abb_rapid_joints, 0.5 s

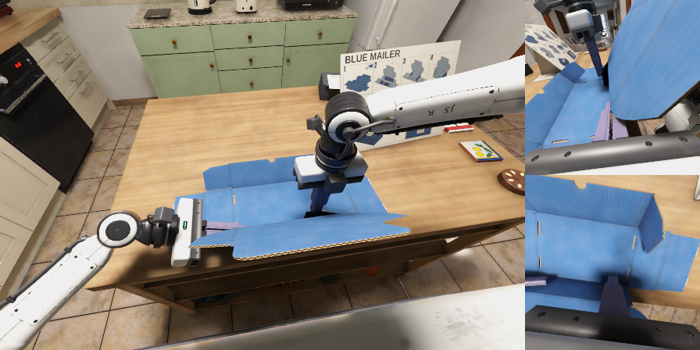R joints 104 43 -117 118 -86 71 72, 373 -180 908, -5 -1 -100, 0 -100 1, 0. L joints 13 39 -39 115 89 -54 121, 341 -14 893, 1 -90 -43, -100 0 -2, 2. Torso joints 396. Base. Head -9 52. Camera 144 -11 1359, 62 -9 -78, -15 -99 0
T_ROB_R: MoveAbsJ [104.2,43.2,-117.5,118.3,-86.2,70.9,71.7], vmax, fine, tool0;
T_ROB_R: g_MoveTo 0.0;
T_ROB_L: MoveAbsJ [13.1,38.7,-39.1,115.0,89.0,-53.9,120.9], vmax, fine, tool0;
T_ROB_L: g_MoveTo 2.5;
Set_torso [396.1];
Set_base [0.0,0.0,0.0];
Set_head [-8.7,51.5];

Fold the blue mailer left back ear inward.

T_ROB_R: MoveAbsJ [104.6,43.5,-117.9,124.7,-91.2,69.5,79.1], vmax, fine, tool0;
T_ROB_L: MoveAbsJ [13.1,38.5,-39.1,114.2,89.7,-54.2,120.4], vmax, fine, tool0;
T_ROB_L: g_MoveTo 0.0;
Set_base [0.0,0.1,0.0];
